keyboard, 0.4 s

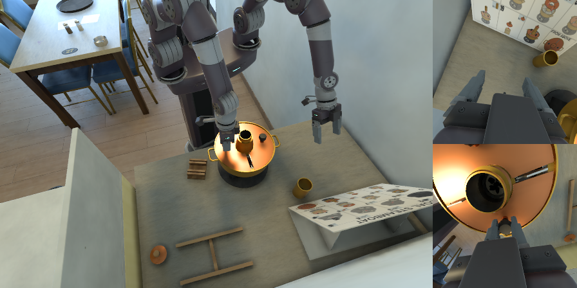R 3 681 457, 0 100 0, 8 0 -100, 28. L 401 699 498, 22 87 -45, -90 0 -44, 84. Base. Camera 877, -4 83 56, 100 5 0

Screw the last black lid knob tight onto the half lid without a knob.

R> e48 x28
